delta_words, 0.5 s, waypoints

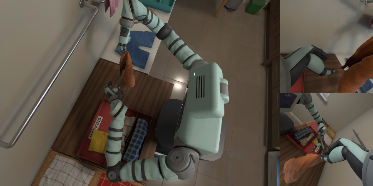R -24 642 484, -2 100 -8, -32 -8 -94, 0, tips 13 34 105, 17 40 105, 5 37 105. L -76 823 382, 33 48 81, 94 -12 -31, 35, tips 12 -16 105, 18 -63 105, 3 -63 105. Base. Camera 1024, 8 92 37, 100 -8 0

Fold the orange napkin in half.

R away 1t501521491i499486493m499494497 L right 13 down 11 away 46 tipnear 2 tipleft 3 open 1t500501500i500500500m500500500 B500500500
